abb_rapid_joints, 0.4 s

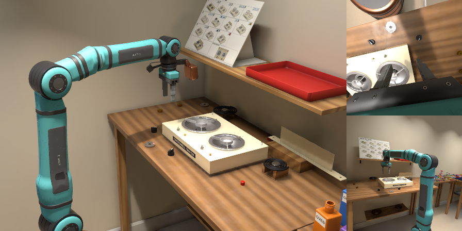R joints 4 -2 93 0 89 14, 638 -45 204, 0 0 -100, 32 95 0, 63. Base. Camera -619 -1283 826, 67 64 -38, 69 -72 -1
MoveAbsJ [4.5,-1.8,92.9,0.1,88.7,14.4], vmax, fine, tool0;
g_MoveTo 62.9;
Set_base [0.0,0.0,0.0];

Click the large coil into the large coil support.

MoveAbsJ [4.6,-1.8,92.9,0.1,88.7,14.3], vmax, fine, tool0;
Set_base [9.4,66.7,0.0];
